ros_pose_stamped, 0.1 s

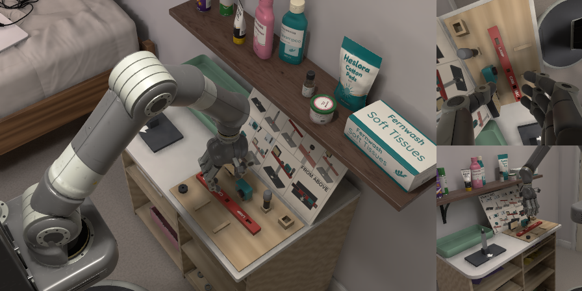R 550 30 144, -2 1 -100, -95 30 2, 51, tips 0 -38 176, 30 37 178, 0 36 178, -30 37 178. Camera 8 -733 1371, 36 54 -76, 83 -56 0
pose: {position: {x: 0.5497, y: 0.0297, z: 0.1441}, orientation: {x: 0.592, y: -0.806, z: -0.008, w: 0.003}}
gripper: {position: 0.0513}
thumb: {thumb_x: 0.0000, thumb_y: -0.0385, thumb_z: 0.1757}
index: {index_x: 0.0303, index_y: 0.0369, index_z: 0.1777}
middle: {middle_x: 0.0000, middle_y: 0.0361, middle_z: 0.1778}
ring: {ring_x: -0.0303, ring_y: 0.0369, ring_z: 0.1777}

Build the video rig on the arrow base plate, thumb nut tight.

pose: {position: {x: 0.5527, y: -0.0073, z: 0.1180}, orientation: {x: 0.679, y: -0.734, z: -0.003, w: 0.003}}
gripper: {position: 0.0520}
thumb: {thumb_x: 0.0000, thumb_y: -0.0388, thumb_z: 0.1755}
index: {index_x: 0.0303, index_y: 0.0374, index_z: 0.1778}
middle: {middle_x: 0.0000, middle_y: 0.0366, middle_z: 0.1779}
ring: {ring_x: -0.0303, ring_y: 0.0374, ring_z: 0.1778}
